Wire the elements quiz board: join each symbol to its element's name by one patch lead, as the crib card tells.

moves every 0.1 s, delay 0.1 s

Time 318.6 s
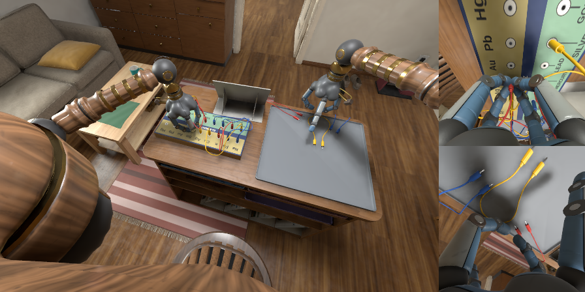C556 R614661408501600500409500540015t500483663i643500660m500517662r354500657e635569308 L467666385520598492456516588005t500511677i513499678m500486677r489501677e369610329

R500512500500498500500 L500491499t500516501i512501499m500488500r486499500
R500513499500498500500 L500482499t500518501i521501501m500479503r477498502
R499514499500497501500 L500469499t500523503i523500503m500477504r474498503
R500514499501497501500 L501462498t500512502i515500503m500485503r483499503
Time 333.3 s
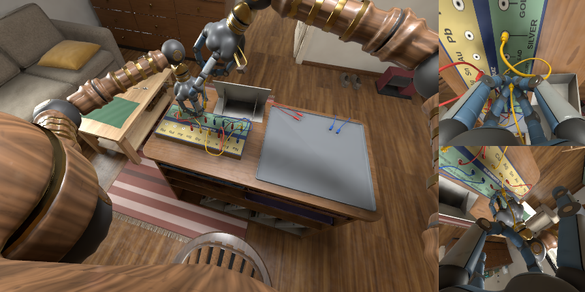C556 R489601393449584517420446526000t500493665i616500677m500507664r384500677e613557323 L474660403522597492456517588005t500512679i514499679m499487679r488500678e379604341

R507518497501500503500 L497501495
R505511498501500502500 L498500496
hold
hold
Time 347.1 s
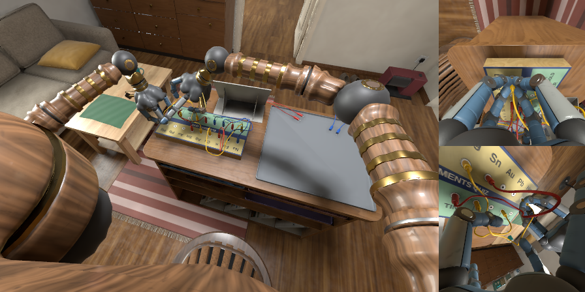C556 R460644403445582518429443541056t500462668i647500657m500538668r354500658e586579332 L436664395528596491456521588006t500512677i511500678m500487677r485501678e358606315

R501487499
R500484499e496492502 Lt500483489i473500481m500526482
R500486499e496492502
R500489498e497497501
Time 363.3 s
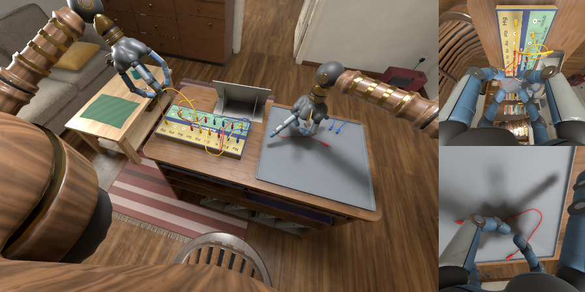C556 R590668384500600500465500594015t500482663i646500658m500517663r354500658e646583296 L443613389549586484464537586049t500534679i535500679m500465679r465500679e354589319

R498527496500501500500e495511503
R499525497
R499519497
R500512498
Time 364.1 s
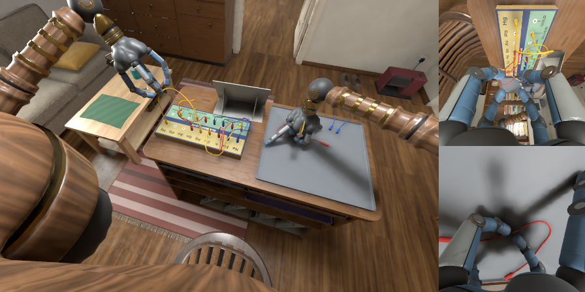C556 R589680383500600500465500594014t500483662i646500658m500517662r354500658e644589296 L443613389549586484464537586049t500534679i535500679m500465679r465500679e354589319

Rt500502501m500498501
Rt500504501m500496501
Rt500504501m500496501
Rt500504501m500496501
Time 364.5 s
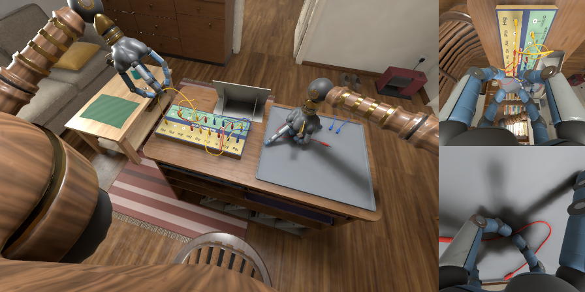C556 R589680383500600500465500594006t500487662i646500658m500513662r354500658e644589296 L443613389549586484464537586049t500534679i535500679m500465679r465500679e354589319

Rt500504501m500496501
Rt500504501m500496501
Rt500504501m500496501
Rt500505500m500495500
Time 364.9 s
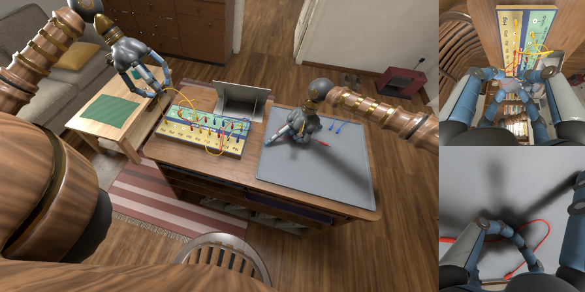C556 R589680383500600500465500594000t500491663i646500658m500510663r354500658e644588296 L443613389549586484464537586049t500534679i535500679m500465679r465500679e354589319

Rt500501499m500498499
Rt500503497i498500501m500495496r502500501
Rt500505496i494500505m500491494r506500505
Rt500506496i492500506m500491494r508500506
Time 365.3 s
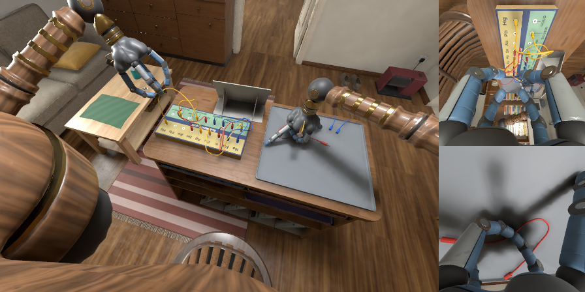C556 R589680383500600500465500594000t500492662i643500660m500509662r357500660e644589296 L443613389549586484464537586049t500534679i535500679m500465679r465500679e354589319

R501500498i492500506r508500506
R501495499i492500506r508500506
R501488500501499500500i492500506r508500506 L501499499
R503476504501498501500i492500505r508500505
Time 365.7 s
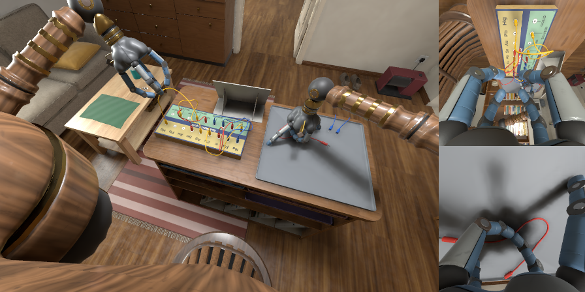C556 R589678383500600501465499594000t500493662i634500667m500508662r366500667e644587295 L443613389549586484464537586049t500534679i535500679m500465679r465500679e354589319

R506466509501497501500i492500505r508500505e500483505
R509460515501496501500i492500505r508500505e498479508
R511457521501495501500i492500505r508500505e495477511
R512456523500495501500i491500505r509500505e492478513
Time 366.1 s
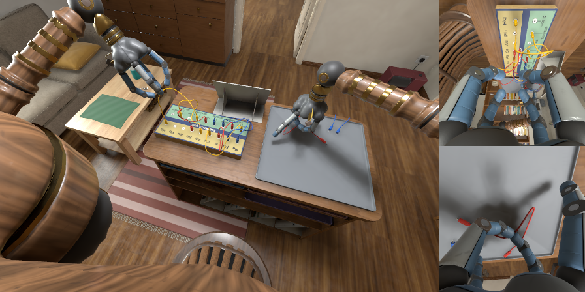C556 R593662390498600502459497591000t500493662i624500673m500508662r375500673e645578298 L443613389549586484464537586049t500534679i535500679m500465679r465500679e354589319

R513454524501495501500i493500504r508500504e492478512
R512453523502495501500i495500502e492479511
R511452520501495501500i497500501r504500502e490478512
R510451518501495501500i498500501e489476513
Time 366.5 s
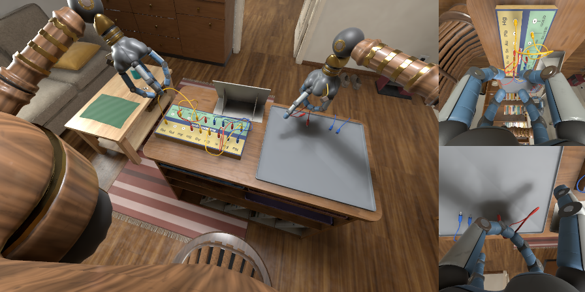C556 R598641401496600503452495588000t500493662i617500677m500508662r383500676e642569302 L443614389549586484464537586049t500534679i535500679m500465679r465500679e354590319

R509450516501495501500e489476511
R506450514501495501500i499500500e488478511
R506448513502495501500i499500500e488474510
R504448510502495501500
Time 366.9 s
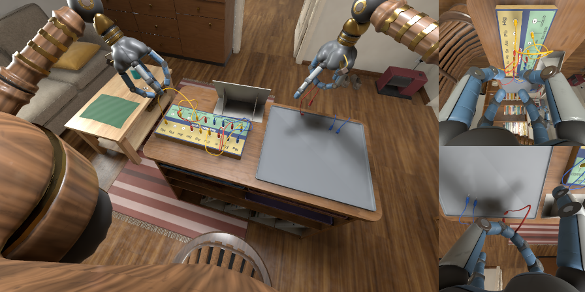C556 R601618408494600504445493583000t500493662i615500677m500508662r384500677e638556305 L443613389549586484464537586049t500534679i535500679m500465679r465500679e354589319

R502447508501495501500 L501499498
R501447507501495501500e484475510
R498448505502495500500e484473510
R495447503502495500500e483474509
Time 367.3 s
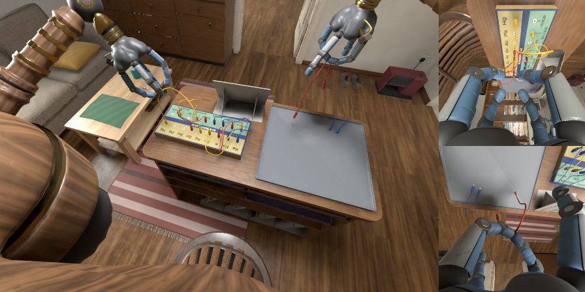C556 R601595412492600506439491578000t500493662i615500677m500508662r384500677e633545308 L443613389549586484464537586049t500534679i535500679m500465679r465500679e354589319

R493447501501495501500e481475509
R489448499501495501500e480476509
R486449498501495501500e479476508
R481451495501495501500e479477507
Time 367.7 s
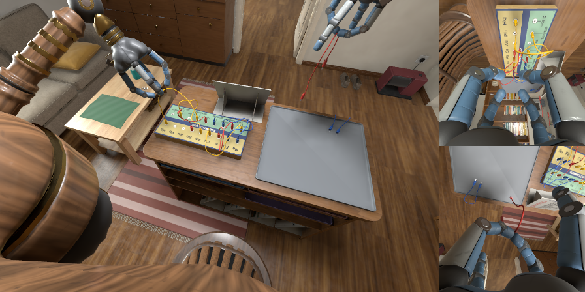C556 R596572412490599507433488573000t500493662i615500677m500508662r384500677e626533310 L443613389549586484464537586049t500534679i535500679m500465679r465500679e354590319

R476454493501495501500e479478506
R470458491501495501500e479480506
R466462489501495501500e480482506
R461468488501495501500e481487505
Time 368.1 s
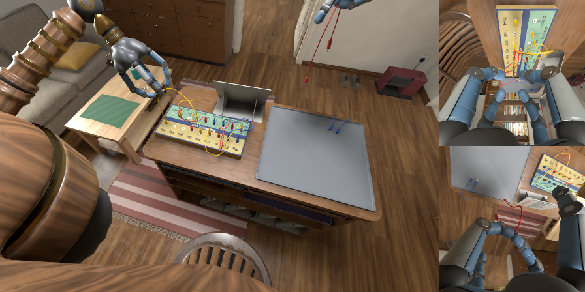C556 R582553409488599507428486567000t500493662i615500677m500508662r384500677e619524311 L443613389549586484464537586049t500534679i535500679m500465679r465500679e354590319

R457473486501495501500e482489506
R454478486501495501500e482491506
R453482486501495502500e482493507
R451487485501495502500e482495507
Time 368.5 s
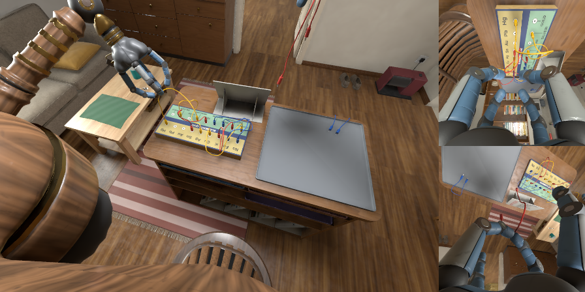C556 R562543404486599508423484561000t500493662i615500677m500508662r384500677e613519313 L443613389549586484464537586049t500534679i535500679m500465679r465500679e354589319

R451490485501495502500e482496508
R450493485501495502500e480498510
R450495486501495502500e479499510
R450497486501494502500e478500511
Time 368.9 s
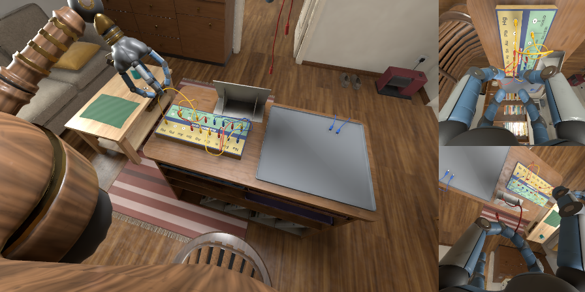C556 R539539398484598509419482555000t500493662i615500677m500508662r384500677e605516315 L443613389549586484464537586049t500534679i535500679m500465679r465500679e354589319

R449498486501494502500e477501511
R449500487501495502500e474501512
R449501488501495502500e472502512
R449501488501495502500e471502511
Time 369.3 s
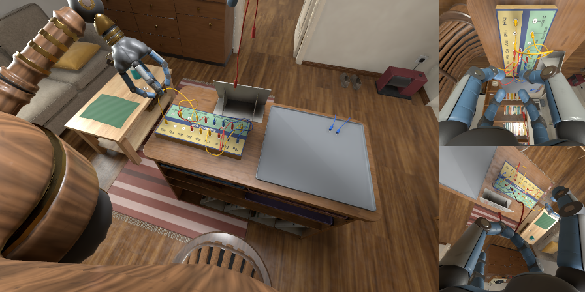C556 R516540393481598509415479548000t500493662i615500677m500508662r384500677e595516319 L443613389549586484464537586049t500534679i535500679m500465679r465500679e354589319

R449502489501495501500e468502510
R449503490501495501500e466504510
R450503491501495502500e465504510
R451504493502495502500e465504509
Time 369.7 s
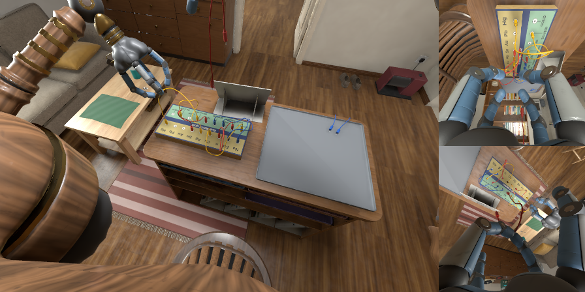C556 R493541389479597508412478541000t500493662i615500677m500508662r384500677e581516323 L443613389549586484464537586049t500534679i535500679m500465679r465500679e354589319

R453504494502495502500e463504508
R456503495501495502500e463504506
R459503497501496501500e462504504
R464503499502497501500e465504503
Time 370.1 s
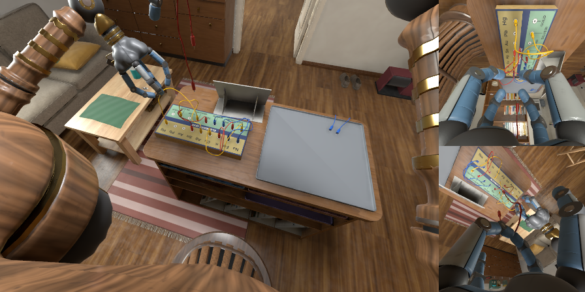C556 R472543388477597508409476534000t500493662i615500677m500508662r384500677e565517326 L443613389549586484464537586049t500534679i535500679m500465679r465500679e355589319

R468503500502497501500e467505502
R475502501501497501500e471503500
R481501501501498501500
R487500501
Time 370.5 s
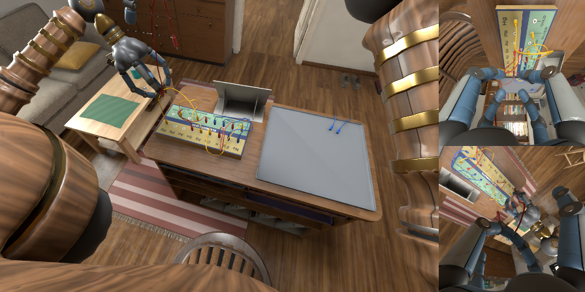C556 R460544389476597508408475530000t500493662i615500677m500508662r384500677e554518326 L444613389549586484464537586049t500534679i535500679m500465679r465500679e355589319

R493500500501499501500
R498499499
hold
R501499498
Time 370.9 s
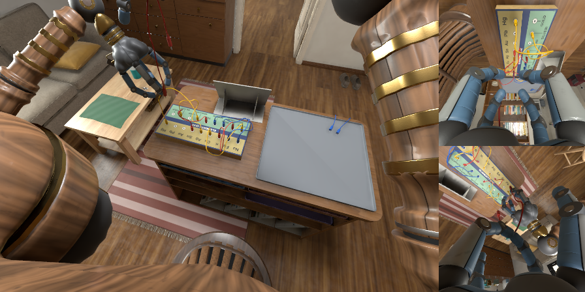C556 R458545390475597508408474529000t500493662i615500677m500508662r384500677e552518326 L444613389549586484464537586049t500534679i535500679m500465679r465500679e355589319

hold
hold
hold
hold
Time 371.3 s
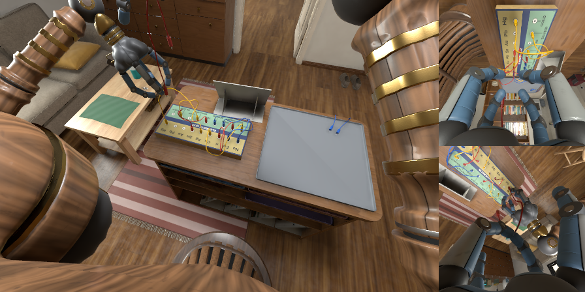C556 R457545390475597508408474529000t500493662i615500677m500508662r384500677e552518326 L444613389549586484464537586049t500534679i535500679m500465679r465500679e355589319

R502499497
hold
hold
hold
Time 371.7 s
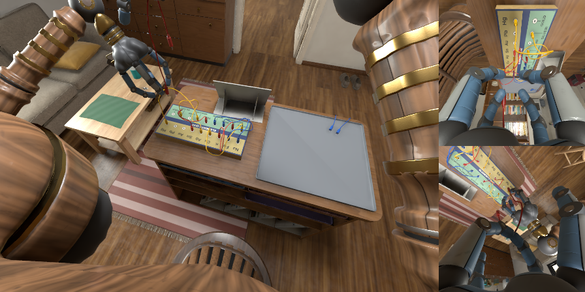C556 R458545390475597508408474529000t500493662i615500677m500508662r384500677e552518326 L444613389549586484464537586049t500534679i535500679m500465679r465500679e355589319

hold
hold
hold
hold
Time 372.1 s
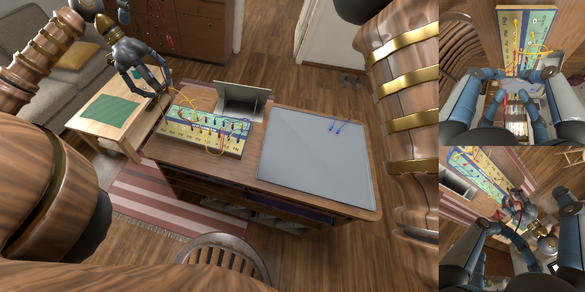C556 R458545390475597508408474529000t500493662i615500677m500508662r384500677e552518326 L444613389549586484464537586049t500534679i535500679m500465679r465500679e355589319

hold
hold
hold
hold
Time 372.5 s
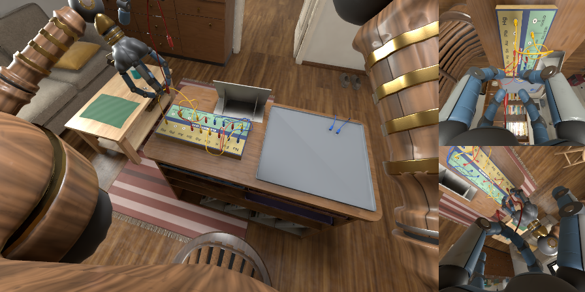C556 R458545390475597508408474529000t500493662i615500677m500508662r384500677e552518326 L444613389549586484464537586049t500534679i535500679m500465679r465500679e355589319

hold
hold
L505493493501500500500t500495500i494500500m500506500r505500500
L511486487
L516484484502500500500t500495500i494500499e499494501
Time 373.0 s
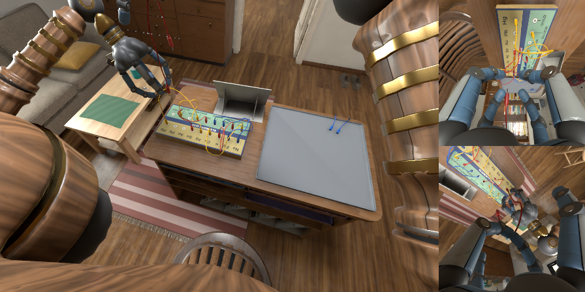C556 R458545390475597508408474529000t500493662i615500677m500508662r384500677e552518326 L445611387549586485464536586045t500532679i532500680m500468679r467500679e354588318

L520486484t500495500i493500499m500506499r505500500e500496502
L517491488501500499500t500495500m500506500r505500500e502497504
L513496493501500499500t500495500i495500500r505500500
Lt500495500i495500500m500505500r505500500
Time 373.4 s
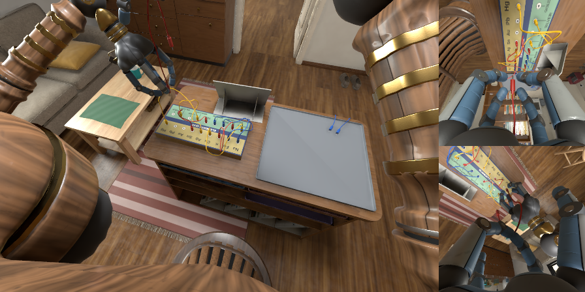C556 R458545390475597508408474529000t500493662i615500677m500508662r384500677e552518326 L452607382550586487464534587032t500526679i525500679m500475679r473500679e354586319

Lt500495500i495500500m500506500r505500500
Lt500495500i495500500m500506500r505500500
L501499498t500495500i495500500m500506500r505500500
Lt500495500i495500500m500506500r505500500
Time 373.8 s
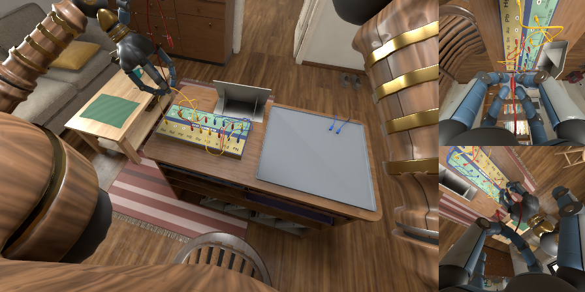C556 R458545390475597508408474529000t500493662i615500677m500508662r384500677e552518326 L453607382550586487464534587019t500520679i520500679m500481679r478500679e354587319

Lt500495500i495500500m500506500r506500500
Lt500495500i494500500m500506500r506500500
Lt500495500i494500500m500502499r506500500
Lt500500499i494500500r501500499
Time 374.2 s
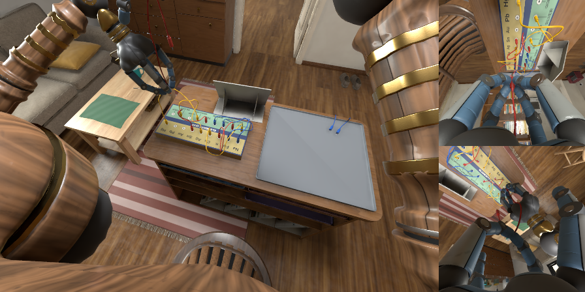C556 R458545390475597508408474529000t500493662i615500677m500508662r384500677e552518326 L453607382550586487464534587010t500515680i514500680m501485681r483500680e354587319

Lt500495497i494500497m499509496r507500496
Lt500488493i484500489m499520489r518500489
Lt500481489i475500482m500529482r528499482
Lt500480487i472500479m499531478r531499479
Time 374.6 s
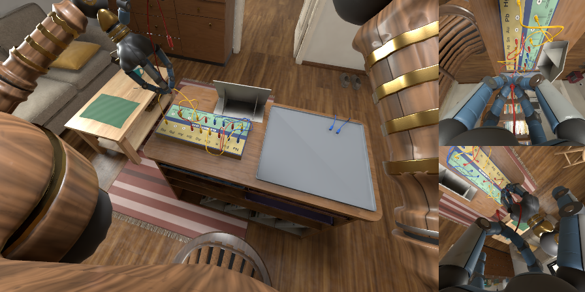C556 R458545390475597508408474529000t500493662i615500677m500508662r384500677e552518326 L453607382550586487464534587006t500513679i511500679m501487680r485501679e354587319

Lm499531479r530499480
Lt500481488i473500481
hold
R501500498 L501500499
R501506498500500501500 L500506500501500502500
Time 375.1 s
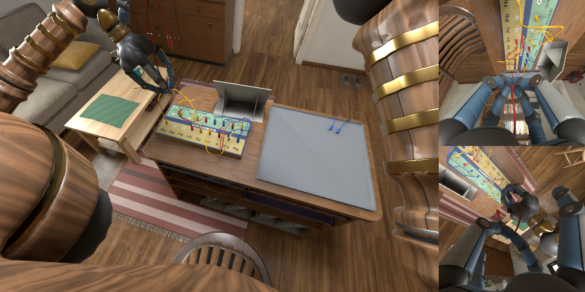C556 R458545390475597508408474529000t500493662i615500677m500508662r384500677e552518326 L453607382550586487464534587005t500512678i510500678m501488679r485501679e354587319

R502515497501500502500 L499514500501500503500
R505528497501500503500 L499525500501500505500
R508539496501500504500e530524510 L499535500501500507500e502508500
R510546494501500505500e535528510 L500539500502500508500e502508500
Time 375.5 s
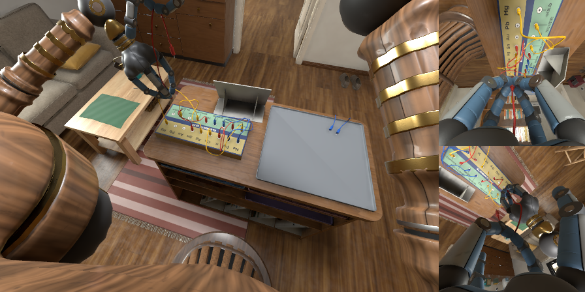C556 R459557389471595510409470529000t500493662i615500677m500508662r384500677e562526329 L452618383544589488462530587005t500512678i510500678m501488679r485501679e355590319

R510547492501500506500e536532509 L500541500503500509500e503509501
R510548492501500506500e534534507 L500541500502499509500e504510502
R510548493501500506500e531534505 L500541500502499509500e505510503
R510549493501500506500e529536503 L500542499502500509500e505510503
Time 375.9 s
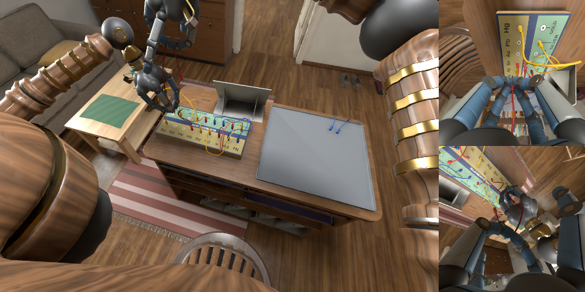C556 R462579387464592512412462528000t500493662i615500677m500508662r384500677e579539332 L451637384532594491458523588005t500512678i510500678m501488679r485501679e356594319

R510548492502500505500e527536502 L500540499502500508500m497530479e505510503
R510540492502500505500e525532500 L500532499502500507500m499531479e505508503
R511531492501499506500e524528498 L501524499502500505500e505505504
R513528494501499506500e524527496 L503520500502500503500e505507503
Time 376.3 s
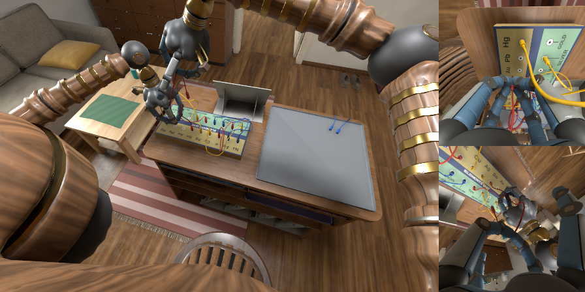C556 R466597384456589514415454527000t500493662i615500677m500508662r384500677e591553331 L451653384522597492456517588005t500512678i510500678m501488679r485501679e358598320

R515527496501500505500 L505518502
R517522498501500505500 L508514504
R518517499502500505500 L509510505
R517512500501500505500 L509505506
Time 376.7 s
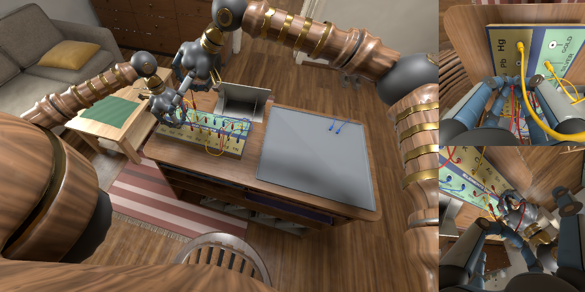C556 R473608383449585516419447526000t500493662i615500677m500508662r384500677e602564328 L454660386521597493456516588005t500512678i510500678m501488679r485501679e361601322

R515509500501500504500 L509502505
R511506500501500503500 L507500503
R507503500 L504500502
hold
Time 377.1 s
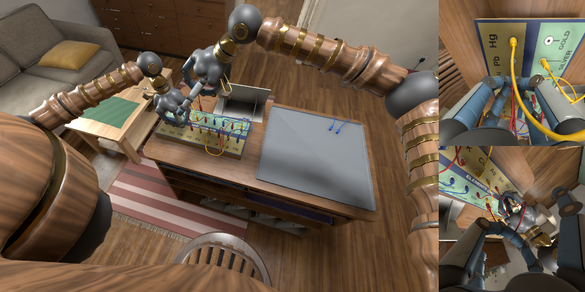C556 R477611384445582517422443525000t500493662i615500677m500508662r384500677e608569326 L456661388521598493456515588005t500512678i510500678m501488679r485501679e362602325

hold
R501499498
hold
hold
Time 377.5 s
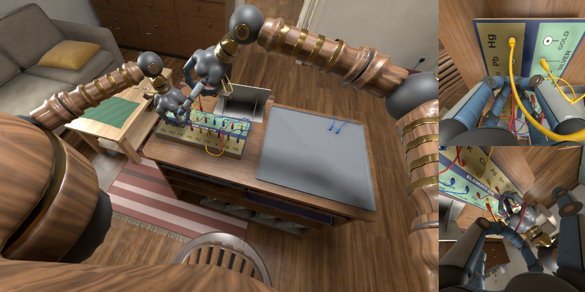C556 R478611384446582517422443525000t500493662i615500677m500508662r384500677e608569326 L456661388521598494456515588005t500512678i510500678m501488679r485501679e363602325

hold
L501499498499500500500
hold
L501500498
L501501498
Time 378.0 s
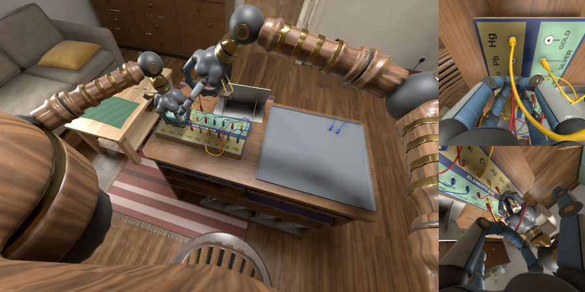C556 R478611384446582517422443525000t500493662i615500677m500508662r384500677e608569326 L456661388521597493456516588005t500512678i510500678m501488679r485501679e363602325

L501502499
L501503499
L501504498
L501504498
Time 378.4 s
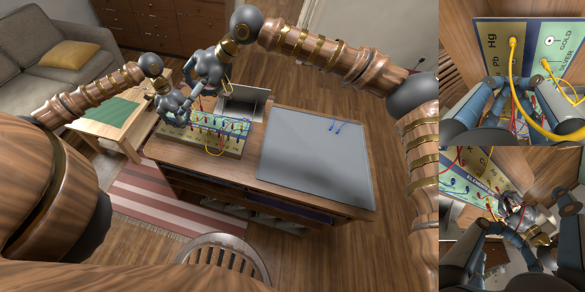C556 R478611384446582517422443525000t500493662i615500677m500508662r384500677e608569326 L457663388521597493456516588005t500512678i510500678m501488679r485501679e363603325

L501503499
hold
hold
L500504498500500499500t500478485i469500476m499535474r534499475
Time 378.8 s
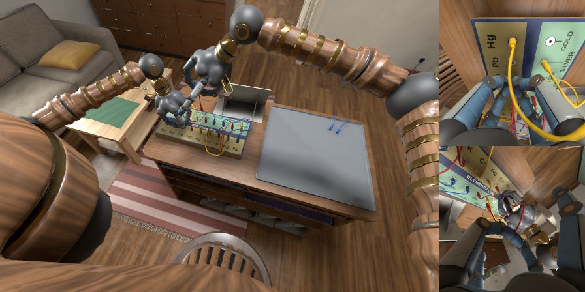C556 R478611384446582517422443525000t500493662i615500677m500508662r384500677e608569326 L457663388521597493456516588005t500512678i510500678m501488679r485501679e363603325

L500507498t500475482i465500471m499539469r538499471
L501509498t500474482i464500471m499540469r539499470
L501511498
L501510498500500500500
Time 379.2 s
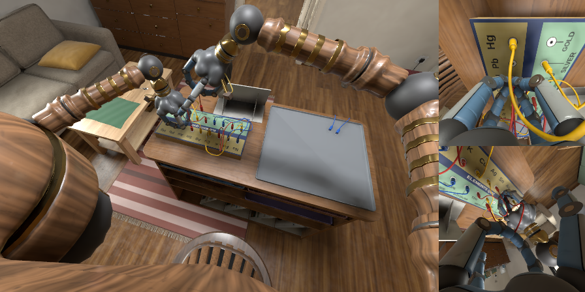C556 R478611384446582517422443525000t500493662i615500677m500508662r384500677e608569326 L456665388522597493456516588004t500511678i510500678m501488679r485500679e363605324

L501507498
L501505498
L501502498
hold
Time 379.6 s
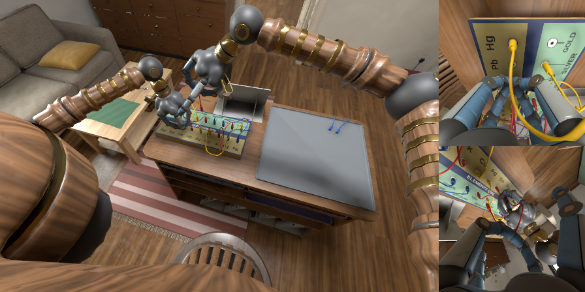C556 R478611384446582517422443525000t500493662i615500677m500508662r384500677e608570326 L456665388522597493456516588004t500511678i510500678m501488679r485500679e363605324

hold
hold
Lt500479485i469500475m499535473r534500474
Lt500496493i490500489m499514487r514500488
Lt500516501i515500499m499488498r489500498
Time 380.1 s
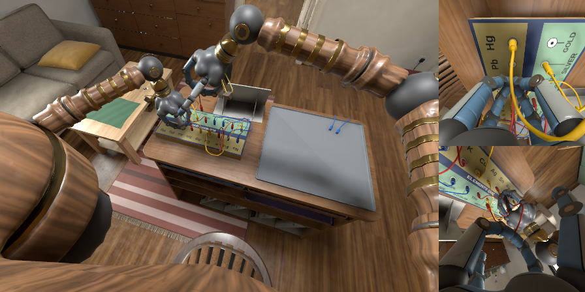C556 R478611384446582517422443525000t500493662i615500677m500508662r384500677e608569326 L456665388522597493456516588005t500512677i510500677m501488678r485501678e363605324

Lt500518501i524500502m499478501r480499501
Lt500524504i527499504m499474503r478499503
Lt500513501i517500503m500483502
Lt500509502i506500501m500494501r495500501
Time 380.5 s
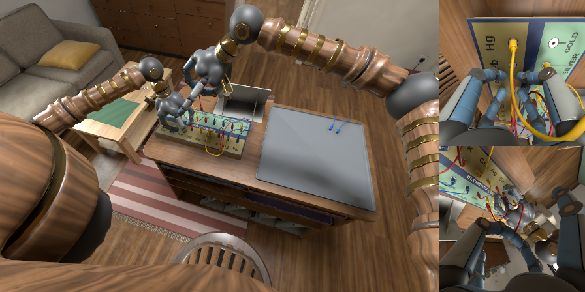C556 R478611384446582517422443525000t500493662i615500677m500508662r384500677e608569326 L456666388522597493456517588048t500533678i534500678m500465679r465500679e363605324

Lt500505501
L500497500t500503501m500501500r502500499
L500491500t500497499i495500498m500506497r507500497
L499481499t500492498i490500496m500510496r511500496e498489505
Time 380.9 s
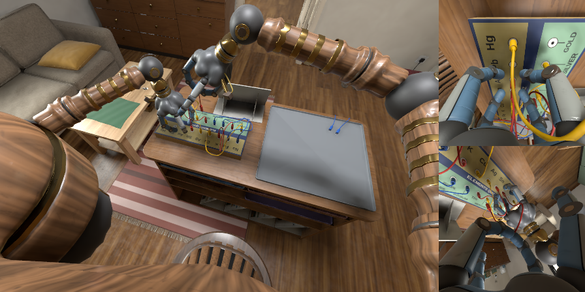C556 R478611384446582517422443525000t500493662i615500677m500508662r384500677e608569326 L456664388522597493456516588051t500536678i535500679m500465678r466500678e363604324

Re500499500 L497471500t500489496i486500494m500513494r514500494e496484505
L492466503500500498500t500503501i504500502m500496502r496500502e495485502
L487466505498500494500r491500504e493490496
L481470509496500490500t500507503e493496492
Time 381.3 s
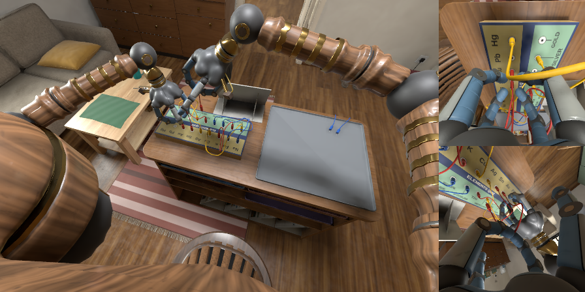C556 R478611384446582517422443525000t500493662i615500677m500508662r384500677e608568326 L453650390526596492456519588044t500533678i531500678m500469677r470500677e360597324

L477474514496500488500
R500499500 L477478519496500487500
R498497502 L478481523495500487500
R495495505 L482485527495500487500
